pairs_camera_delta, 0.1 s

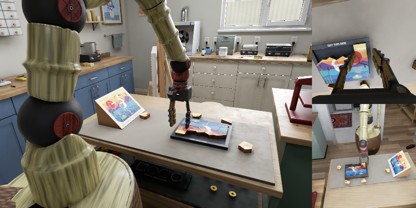R 112 88 923, 4 92 38, -86 -16 49, 59. Base. Camera 1359, -3 -92 -38

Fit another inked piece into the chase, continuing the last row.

position x=-28 y=-11 z=+28 rotation rx=+0.5 ry=+15.7 rz=+6.5 | base forward=+0 left=+0 turn_left=+0.0
